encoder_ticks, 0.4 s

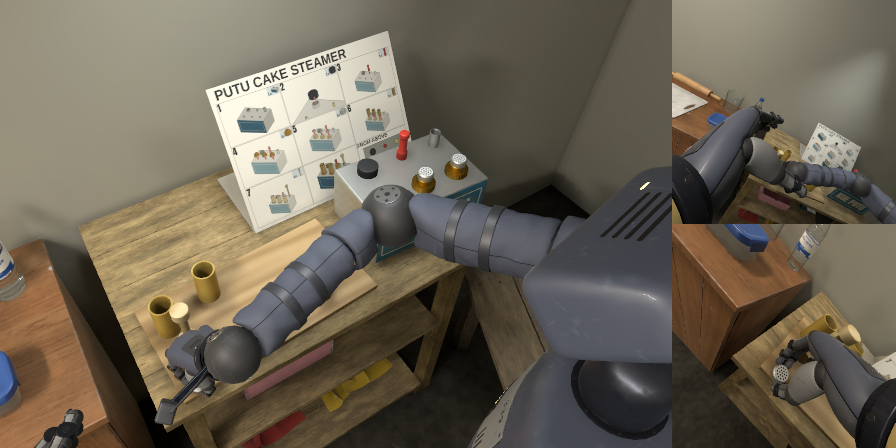R joints 77 -2 -93 83 41 -86 91, 536 124 27, 0 0 -100, 100 -5 0, 27, tips 15 25 124, 24 66 126, 6 68 125, -10 40 66, -22 39 60. L joints 28 42 49 133 100 -97 73, 349 292 401, 22 -92 -32, -97 -18 -16, 96, tips 15 12 123, 21 -106 124, 4 -106 125, -13 -107 122, -28 -104 102. Torso joints 623. Camera 133 315 859, 38 -54 -75, -80 -59 2
2924,2023,991,2991,2509,1068,3088,27,15,25,124,24,66,126,6,68,125,-10,40,66,-22,39,60,2366,2529,2601,3566,3189,949,2883,96,15,12,123,21,-106,124,4,-106,125,-13,-107,122,-28,-104,102,623

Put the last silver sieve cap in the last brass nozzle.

2924,2023,992,2991,2509,1067,3087,10,16,36,122,23,58,124,6,64,124,-10,40,64,-21,39,58,2367,2529,2600,3566,3189,949,2883,96,15,12,123,21,-106,124,4,-106,125,-13,-107,122,-28,-104,102,623
